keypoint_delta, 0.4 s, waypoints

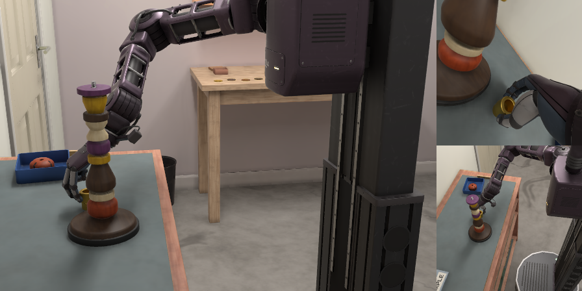R -279 452 1083, 1 100 0, -85 0 -53, 30, tips 12 15 104, 20 57 105, 5 58 105, -8 34 55, -18 33 50. Base. Camera 1359, 0 30 95, 100 0 0

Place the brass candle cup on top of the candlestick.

R500496500486499491513499508t501515498i499494498m500494498r500500496l502500496 B500500500
